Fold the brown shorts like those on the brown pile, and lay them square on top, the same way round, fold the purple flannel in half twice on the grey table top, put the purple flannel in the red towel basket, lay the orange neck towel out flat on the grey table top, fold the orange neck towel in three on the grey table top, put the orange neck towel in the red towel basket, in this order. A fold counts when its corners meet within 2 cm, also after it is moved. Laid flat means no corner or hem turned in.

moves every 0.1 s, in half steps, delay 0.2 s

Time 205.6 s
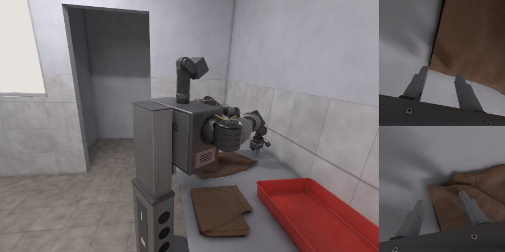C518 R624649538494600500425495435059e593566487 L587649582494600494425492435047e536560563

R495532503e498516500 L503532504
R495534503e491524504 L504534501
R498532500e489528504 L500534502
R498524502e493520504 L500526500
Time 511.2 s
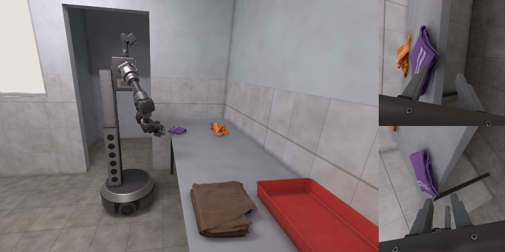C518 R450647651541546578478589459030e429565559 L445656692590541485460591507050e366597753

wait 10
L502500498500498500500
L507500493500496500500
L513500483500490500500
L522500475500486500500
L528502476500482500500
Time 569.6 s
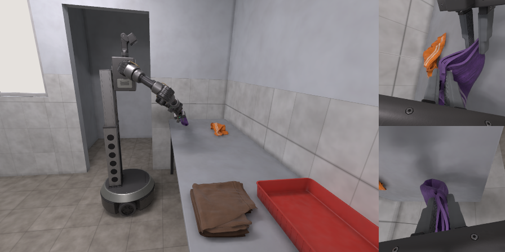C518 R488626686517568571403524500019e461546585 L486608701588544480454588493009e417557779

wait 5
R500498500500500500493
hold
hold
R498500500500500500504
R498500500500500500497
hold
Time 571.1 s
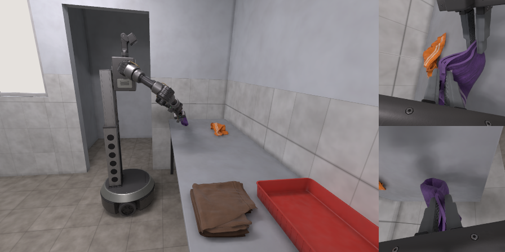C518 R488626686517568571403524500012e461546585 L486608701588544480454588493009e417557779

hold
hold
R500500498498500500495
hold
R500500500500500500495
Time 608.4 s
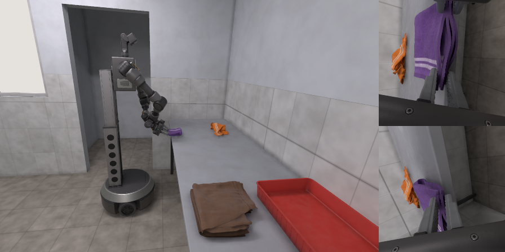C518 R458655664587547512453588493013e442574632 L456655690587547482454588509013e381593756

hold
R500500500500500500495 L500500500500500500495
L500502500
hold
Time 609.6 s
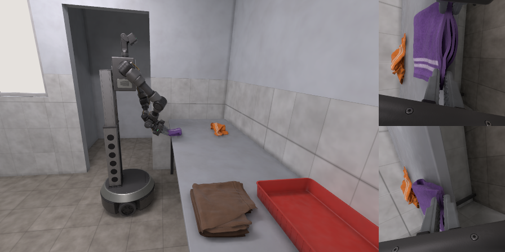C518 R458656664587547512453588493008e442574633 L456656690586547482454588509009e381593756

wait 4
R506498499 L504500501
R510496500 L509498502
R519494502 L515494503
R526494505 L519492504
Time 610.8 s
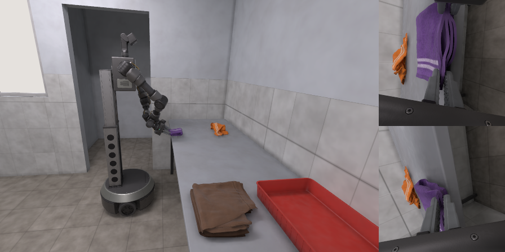C518 R462655664587547512453588493008e445571635 L459655691587546482455589509009e382592756

hold
L500500500
R496504499 L496504499
R492506500 L492506500
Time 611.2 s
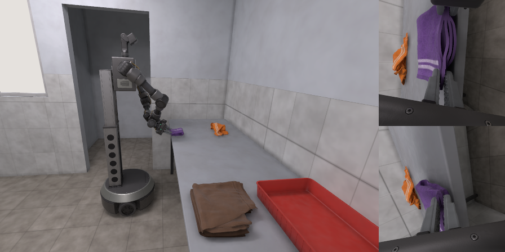C518 R465654665587547512453588493008e446569636 L461654691587547482454589509009e383592756

R491506498 L491506498
R494504499 L492504500
R496502499
hold
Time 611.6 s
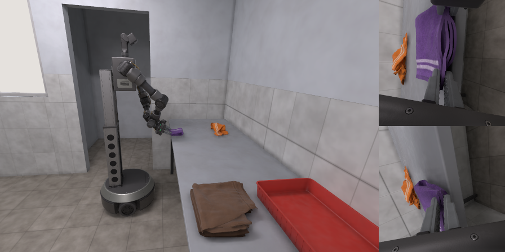C518 R464655664587547512453588493008e445570636 L460655691587546482455589509009e383592756

hold
hold
R500502500500500498510 L500502500502500500510
R500502500500500498524 L500502500502500500523
L498502498500500500500
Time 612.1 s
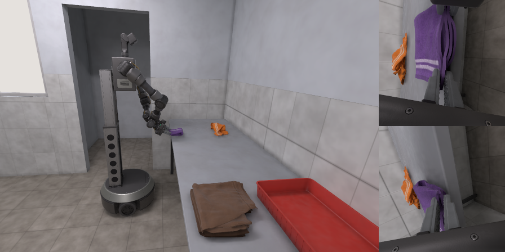C518 R463656664587547512453588493008e445570636 L459655691587546482455589509009e382592756

R500502500500500500530 L498502500500500500531
hold
R498502500 L500502500500500500500
R498502500
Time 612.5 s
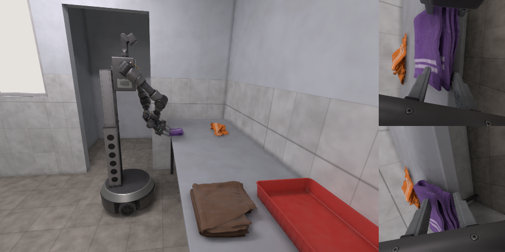C518 R463656664588547512454588493046e444571636 L459656691587546482455589510045e382592755

hold
hold
hold
hold
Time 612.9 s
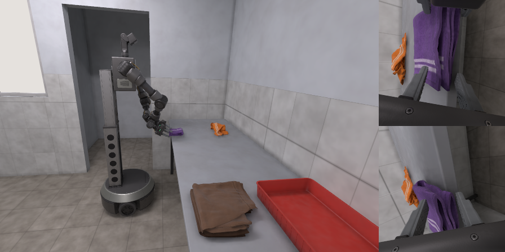C518 R463656664588547512454588493048e444571637 L459656691587547482454589510048e382592755

R496500499 L496500501
R491500498 L492500502
R483500497 L482500502
R475500497 L476500501
R469500496 L467500500
R466500495 L464502501
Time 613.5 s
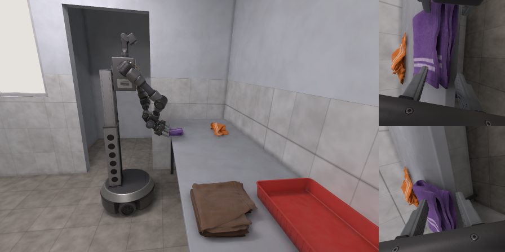C518 R461656664588547512454588493048e443572636 L457656691587547482454588510048e381592755

R466500495e480522482 L464502501
R470500494e480520484 L470500502
R477500497e485514489 L480500500
R485500499e493508493 L486502501
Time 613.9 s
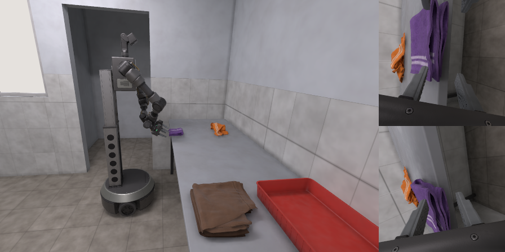C518 R455656663588547512454588493048e440575632 L450656691587547482454588510048e377594757

Re495504497
hold
hold
hold
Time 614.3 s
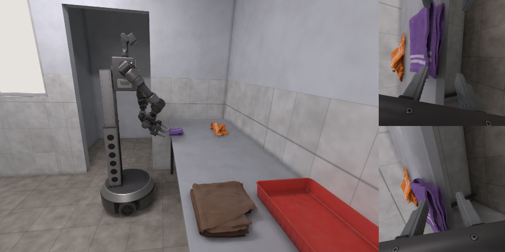C518 R452657663588547512454588493048e438577630 L448656692587547482454588510048e375594757

R500500500
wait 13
R502500500 L502500500
R506500501 L506500501
R515500503 L514498499e516496499
R523500503 L522498500
R528500507 L529500500
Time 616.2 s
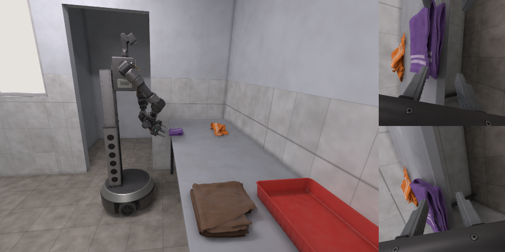C518 R453657663588547512454588493048e438577630 L449656692587546482455589510048e376594757

R532500506 L533502501
R534500505 L533500501
R534498505 L533500500
R530498506 L531498500
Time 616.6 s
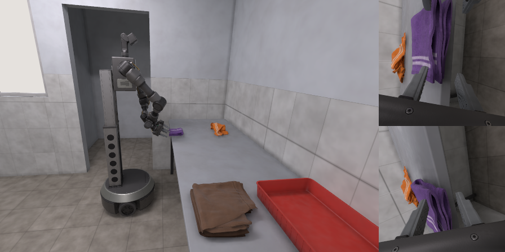C518 R458657664588547512454589493048e441574634 L454656692587546482455589510048e379593756

R526500505 L526498499
R519500504 L518500500
R513500504 L512500500
hold
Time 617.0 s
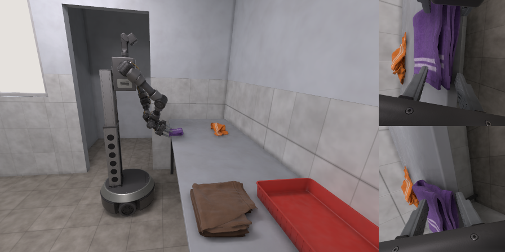C518 R464657665588546513454589493048e443571638 L460656692587546482455589510048e382592755

hold
hold
R498500498500500500492 L498500500500500500492
hold
hold
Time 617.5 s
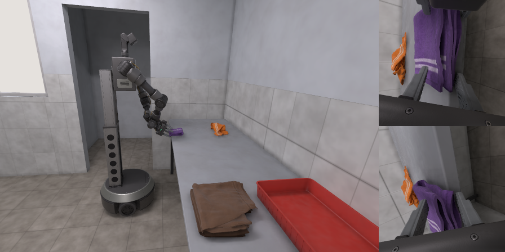C518 R465657665588547512454588493048e444570639 L461656692587546482455589510048e383592755

R500498500 L500498500
hold
hold
L500500500
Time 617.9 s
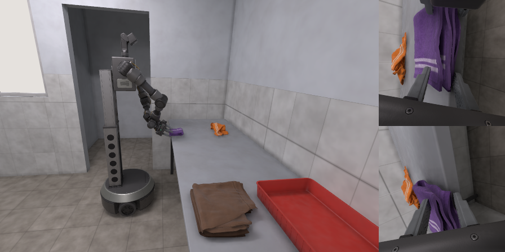C518 R465656665588547512454588493040e444570639 L461656692587546482455589510040e383592755

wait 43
R500500500500500500490 L500500500500500500492
R500500500500500500490
R500498500500500500490 L500498500
L502496500
hold
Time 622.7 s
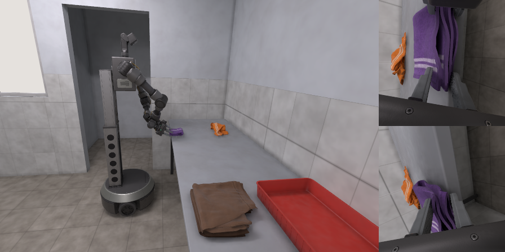C518 R465656665588547512454588493030e444570639 L461656692587547482454588510032e383592755

hold
R500500500500500500493 L500498500500500500492
hold
hold
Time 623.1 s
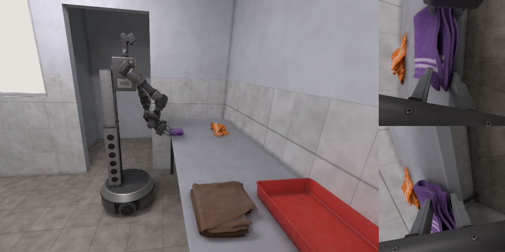C518 R465656665588547512454588493024e444570639 L461656692587547482454588510025e383592755

R498500500
R498498500500500500492 L500500500500500500491
hold
L498498500
hold
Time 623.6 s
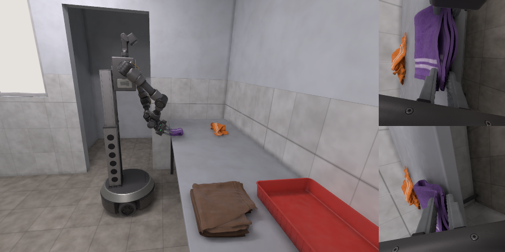C518 R465656665588547512454588493016e444570639 L461656692587547482454588510016e383592755

R500500500500500500493 L498500500500500500493
R500498500 L500500500
hold
hold
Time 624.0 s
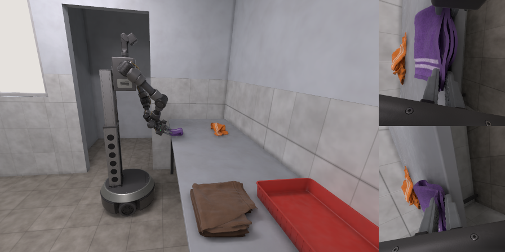C518 R465656665588547512454588493011e444570638 L461656692587547482454588509011e383592756

hold
R498500500500500500494 L500498500500500500495
R498498500500500500494 L498498500
R498498498500500500495 L498498500500500500495
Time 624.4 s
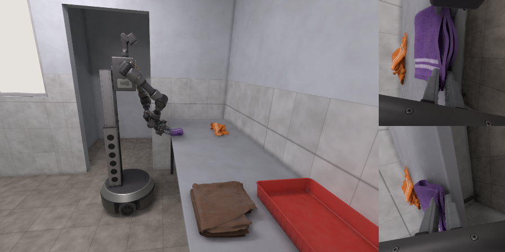C518 R465656665588547512454588493011e444570638 L461656692587547482454588509011e383592756

R500500498500500500495 L498500500500500498495
R500500500500500500495 L500500500500500498495
hold
hold
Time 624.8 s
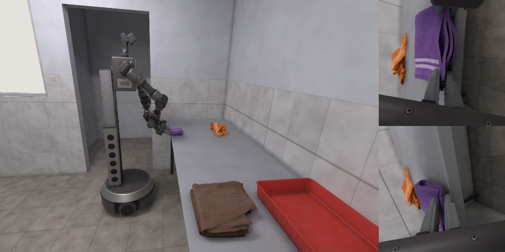C518 R465656665587547512454588493009e445570638 L460655692587547482454588509009e383592756

hold
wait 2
R500498500 L500496500500500502500
R500494500500500502500 L500492500
R500486500499500506500 L500486500499500506500
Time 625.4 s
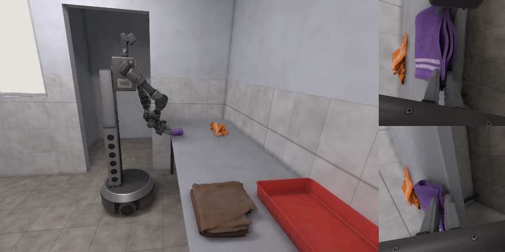C518 R465656665587547512453588493009e445570638 L460655692587547482454589509009e383592756

R502478500498500511500 L502480500498500509500
R504470501498500511500 L504470501498500511500
R509464502498500513500 L507462503498500513500
R511462502498500513500 L509460504499500515500e526480536
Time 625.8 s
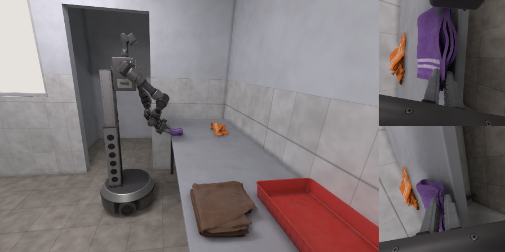C518 R465653665585552512449586492009e447568636 L461652692584551482450586509009e384591758

R513458504497500515500 L511458506497500515500
R513456504497500517500 L515456505497500515500
R517452505497500517500e534466444 L517454505497500517500
R520450506498500519500e532464438 L519450504498500521500
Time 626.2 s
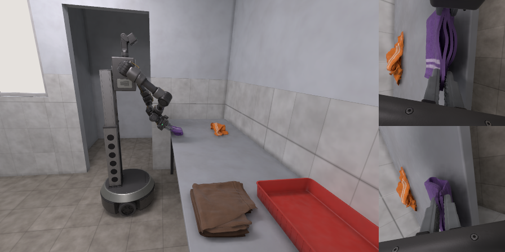C518 R467645666580559511441580491009e453563629 L462645692579558481442581508009e388587765

R526446505498500521500e527466441 L526446505497500523500
R530442508498500523500e526464456 L532440506497500523500
R535440509497500523500e528460468 L536438509497500523500
R539440512497500523500e533440483 L539438511497500523500
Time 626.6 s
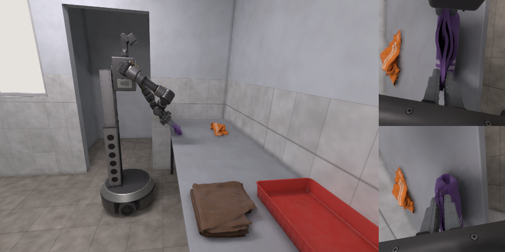C518 R471635667571569510431572490009e459556618 L467635693571568480432573506009e392583771

R543442512496498521500e542416496 L539442512497500523500
R547444513496494519500e541410492 L542446514496494519500
R552446516497488515500e533420479 L544448518497488517500
R557448521496482513500 L547450519498482513500
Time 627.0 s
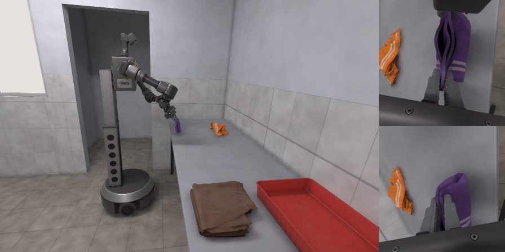C518 R479624669561579509422562488009e465545614 L475623695561576479422563504009e393583768

R562448524498480511500e516448466 L549450521498480511500
R567448529498480509500e512458471 L552450524498478509500
R572450532498478509500e511458482 L555450528498478509500
R577452537498478509500e512452498 L557450529498478509500
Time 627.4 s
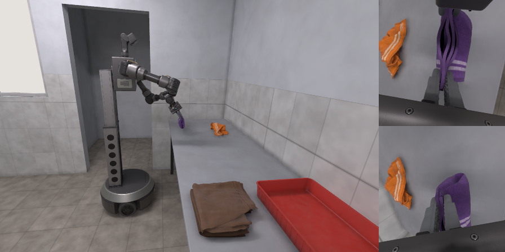C518 R490613673553584514419555478009e471532610 L484613699557581484418557494009e397584756

R581454539498478509500 L559452531498480509500
R577458537497480507500 L555458530498480509500
R570464533497482507500 L548464527499482506500
R550474525497488505500 L535474520499486504500
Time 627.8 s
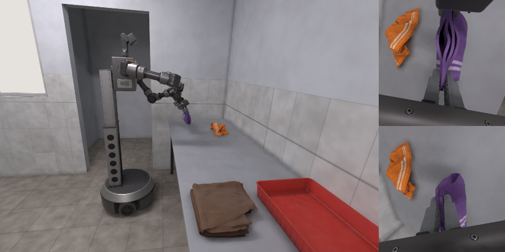C518 R505604680546587519420550466009e473523608 L495604705554584490416552481009e405581744

R534482518498492502500 L523484514498492502500
R514492509 L510492508
hold
L500498498500498500500
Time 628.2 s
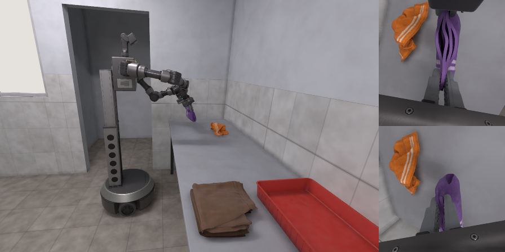C518 R515600685542588522422547459009e474519613 L502599709552585493417549475009e412575741

hold
R500500498
hold
hold
